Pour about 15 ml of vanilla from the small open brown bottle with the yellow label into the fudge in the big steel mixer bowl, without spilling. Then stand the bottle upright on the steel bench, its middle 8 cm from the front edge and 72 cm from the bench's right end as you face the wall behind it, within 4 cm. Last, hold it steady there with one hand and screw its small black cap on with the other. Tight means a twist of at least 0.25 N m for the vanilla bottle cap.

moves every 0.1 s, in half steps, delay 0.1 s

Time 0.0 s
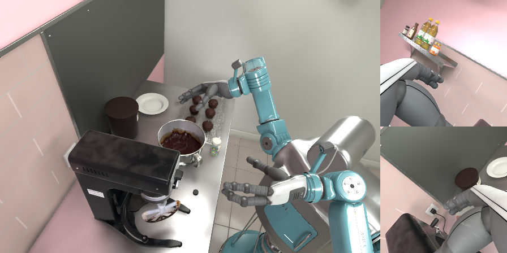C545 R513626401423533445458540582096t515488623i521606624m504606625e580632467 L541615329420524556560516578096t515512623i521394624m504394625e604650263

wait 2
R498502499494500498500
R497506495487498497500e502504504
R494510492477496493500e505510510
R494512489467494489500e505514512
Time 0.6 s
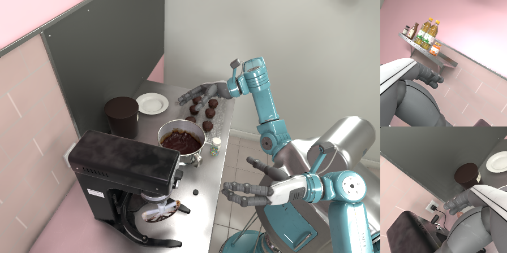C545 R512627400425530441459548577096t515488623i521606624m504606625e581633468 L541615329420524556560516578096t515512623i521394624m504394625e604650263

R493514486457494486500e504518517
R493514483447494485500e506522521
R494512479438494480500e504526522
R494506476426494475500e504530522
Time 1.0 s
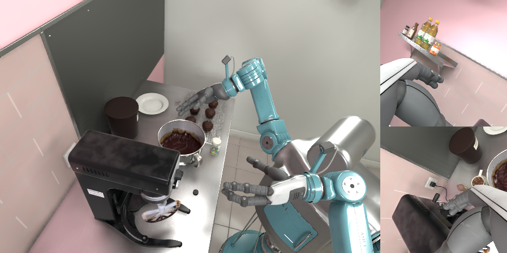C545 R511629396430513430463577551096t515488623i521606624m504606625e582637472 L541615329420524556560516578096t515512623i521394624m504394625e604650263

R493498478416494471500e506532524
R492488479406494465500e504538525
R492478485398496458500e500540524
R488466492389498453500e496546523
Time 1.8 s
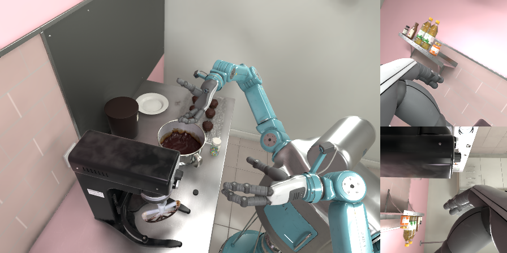C545 R503615396419460456520551416096t515488623i521606624m504606625e581655481 L541615329420524556560516578096t515512623i521394624m504394625e604650263

R436460566368494429500
R423478579366494428500
R414500589365496426500
R407526594366498428500
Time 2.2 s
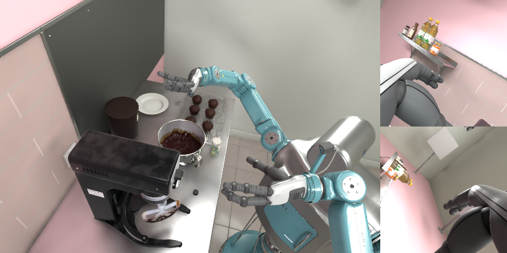C545 R487611413403481485523447418096t515488623i521606624m504606625e576665482 L540615329420524556560516578096t515512623i521394624m504394625e604650263

R402552590371500429500
R403578580377502431500
R409602570382506434500
R421618556391512436500
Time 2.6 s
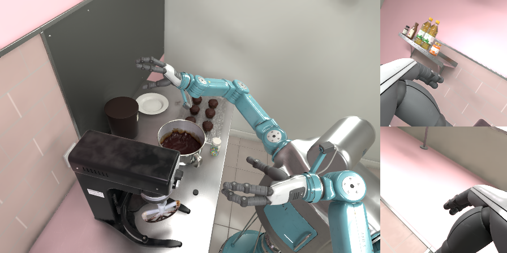C545 R467628430403520485481402494096t515488623i521606624m504606625e570672480 L540615329420524556560516578096t515512623i521394624m504394625e604650263

R433630543400518438500
R448638529410524439500
R466638518420526443500
R481632510431528448500e469516481
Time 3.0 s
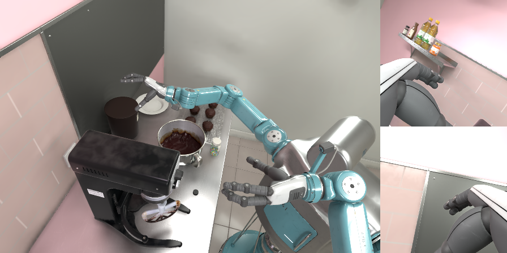C545 R456657436415547475448437558096t515488623i521606624m504606625e563677477 L540615329420524556560516578096t515512623i521394624m504394625e604650263

R495620503444530451500e475506483 Le503498500
R506608500456530456500e476500484 Le503498500
R513592498464528463500e478504486
R517580496471526466500e479504487
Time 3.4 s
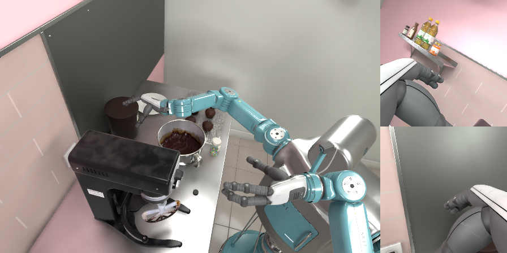C545 R457680437427562472450479584096t515488623i521606624m504606625e558678473 L541615329420524556560516578096t515512623i521394624m504394625e604650263

R518564497478522470500e482500490
R518548497486518477500e488498492
R515536498490514484500e491500492
R508522499495508490500e494498498
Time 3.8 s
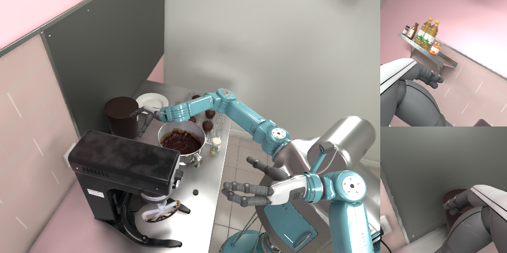C545 R461692436434571473461498592096t515488623i521606624m504606625e556678471 L541615329420524556560516578096t515512623i521394624m504394625e604650263

R503510500497504495500
hold
hold
R498500499
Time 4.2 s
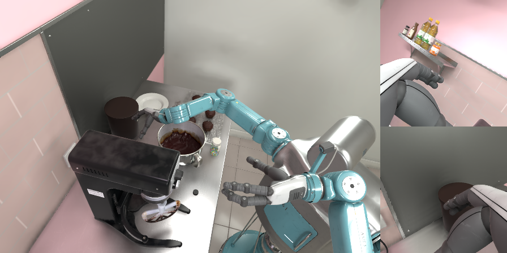C545 R461693436436572474462501593096t515488623i521606624m504606625e555678471 L541615329420524556560516578096t515512623i521394624m504394625e604650263

R495508496t500506501i500494501m500494500
R491520495t500508501i500492501m500495500
R487542494t500513503i500492502m500494500
R487562497502498501500t500502500i500499500m500498500
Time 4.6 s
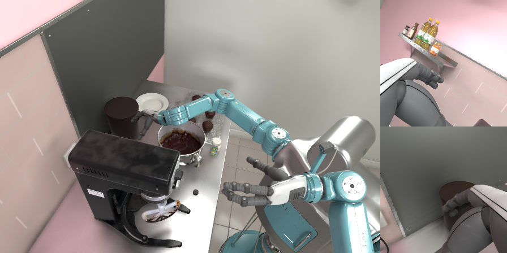C545 R460698435436572473462500593089t515496625i521598626m504601625e555679470 L541615329420524556560516578096t515512623i521394624m504394625e604650263

R490586499t500502500i500498500m500495500
R495602503500496500500t500511501i500493501
R497610503501494498500t500500499i500500499m500498500
R497610503500494500500t500506500i500497500m500497500
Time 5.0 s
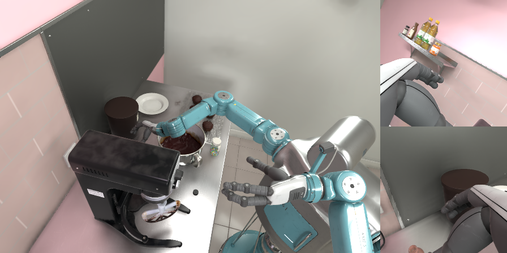C545 R458718435437572472460500591077t515503626i521593626m504597625e555682471 L541615329420524556560516578096t515512623i521394624m504394625e604650263

R486602495t500516500i500490501m500493500
R471584488t500496500i500501500m500499500
R456534477501504498500t500491499m500502500
R453490475501506498500
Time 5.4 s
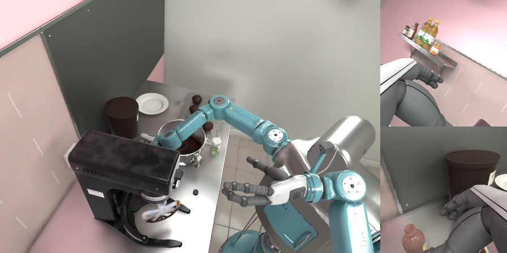C545 R452734433437572472459500591076t515503625i521593626m504594625e550687466 L540615329420524556560516578096t515512623i521394624m504394625e604650263

R465484480500506500500i500503499e468498467
R481502491e485502481
R494508498e494504492
R500506500
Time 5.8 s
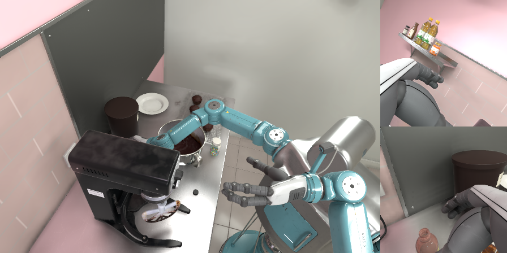C545 R447733430436572473461500592083t515498624i521596625m504596625e546688461 L541615329420523556560516578096t515512623i521394624m504394625e604650263

hold
hold
R496508502t500503500i500496500m500497500
R492518503t500505500i500494500m500495500
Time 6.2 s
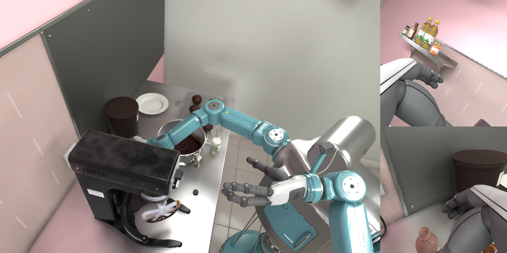C545 R447734430436572473461500592082t515499624i521595625m504595625e546688461 L541615329420524556560516578096t515512623i521394624m504394625e604650263

R483534504t500505500i500494500m500495500
R478546504500502500500t500505500i500495500m500495500
R473552503t500505500i500496500m500498500
R475554504t500515500i500490500m500495500
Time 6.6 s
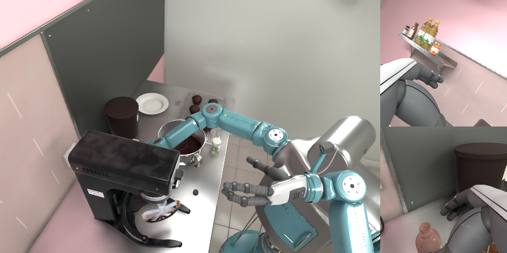C545 R443742431436572474462500593069t515505624i521588625m504589625e543692457 L541615329420524556560516578096t515512623i521394624m504394625e604650263

R477550501t500503500i500498500m500499500
R480544498t500498500i500502500m500499500
R484540497
R487536494t500496500
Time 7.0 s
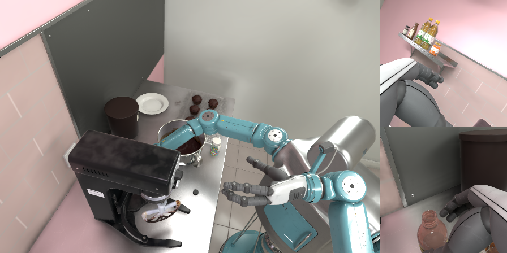C545 R438752431436572474462500593064t515508625i521586625m504588625e541696451 L541615329420524556560516578096t515512623i521394624m504394625e604650263

R490530496e490510478
R491522498
hold
hold
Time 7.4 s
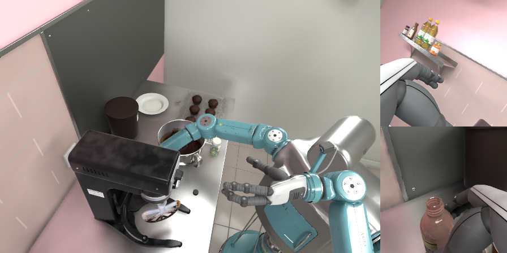C545 R437757430436572474462500593066t515506625i521587625m504588625e539698447 L540615329420524556560516578096t515512623i521394624m504394625e604650263

R500500500
hold
Rt500502500i500497500m500497500
Rt500505500i500494500m500495500
Rm500495500
Rt500504500i500495500m500495500
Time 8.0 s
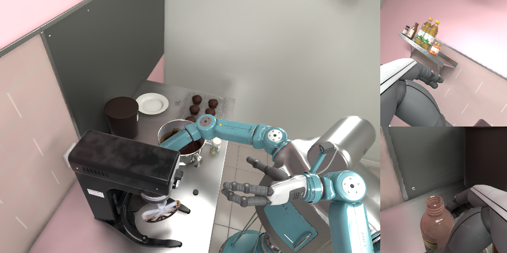C545 R437757430436572474462500593060t515509625i521583625m504584625e539698447 L541615329420524556560516578096t515512623i521394624m504394625e604650263

Rt500504500i500495500m500495500
Rt500504500i500495500m500495500
Rt500504500i500495500m500495500
Rt500504500i500495500m500495500
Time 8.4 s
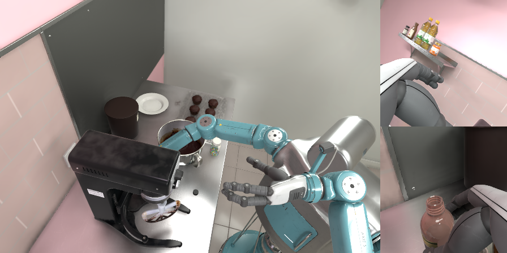C545 R437757430436572474462500593049t515514625i521577625m504578625e539698447 L541615329420524556560516578096t515512623i521394624m504394625e604650263

Rt500504500i500495500m500495500
Rt499500500i500495500m500495500
Rt500501500i500499500m500499500
Rt500510499i500496499m500498499
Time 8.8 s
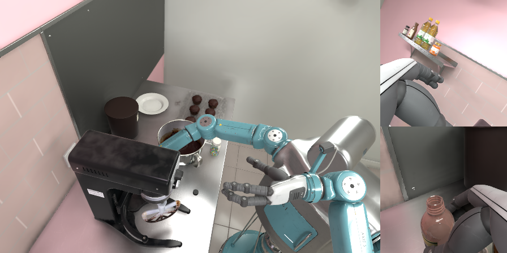C545 R437757430436572474462500593044t515514625i521573626m504573626e539698447 L541615329420524556560516578096t515512623i521394624m504394625e604650263

Rt501519497i500492498m500497499
Rt502523495i499488497m500494498
Ri499487497
Rt502522496i499485497m500491498
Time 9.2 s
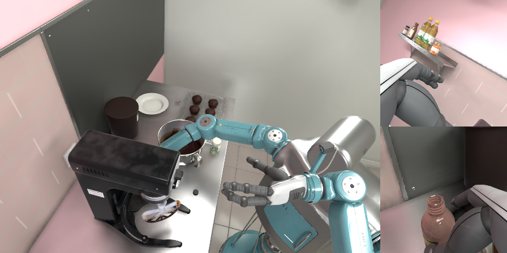C545 R437757430436572474462500593041t515518624i521573625m504574625e539698447 L540615329420524556560516578096t515512623i521394624m504394625e604650263

hold
hold
hold
hold
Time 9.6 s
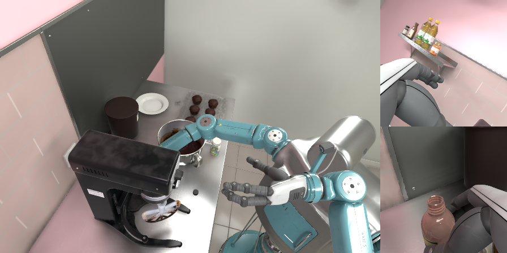C545 R437757430436572474462500593041t515517625i521572625m504573625e539698447 L541615329420524556560516578096t515512623i521394624m504394625e604650263

R500498500
R502492501
R502484501
R504466501
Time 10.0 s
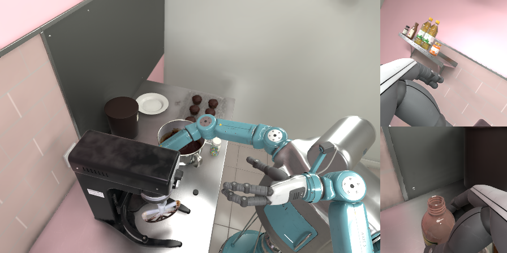C545 R437756430436572474462500593041t515517625i521572625m504573625e539698448 L540615329420524556560516578096t515512623i521394624m504394625e604650263

R506452502
R507444504
R507446504
R506458502
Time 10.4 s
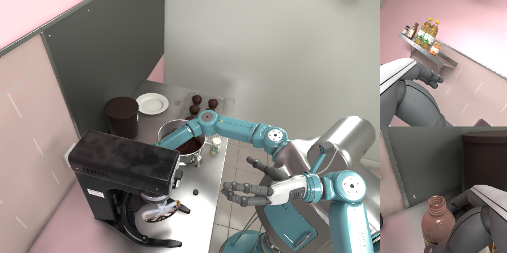C545 R438747431436572474462500593041t515517625i521572625m504573625e541693453 L540615329420524556560516578096t515512623i521394624m504394625e604650263

R503474500
hold
R500496500
Rt501523495
